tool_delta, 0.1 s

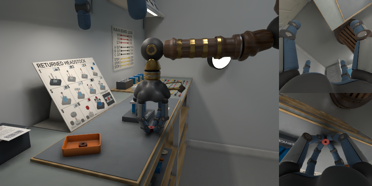R 46 289 687, 0 100 0, -66 1 -75, 23, tips 0 -20 179, 21 0 180, 0 22 179, -22 0 179. L -112 -47 249, 0 100 0, 15 0 99, 195, tips 0 110 179, 110 0 179, 0 -110 179, -110 0 179. Base. Camera 322, 0 23 97, 100 0 0

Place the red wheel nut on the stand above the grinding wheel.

R500500501500500500483t500508496i488500494m500488495r511500494 L500500500500500500500 B500500500
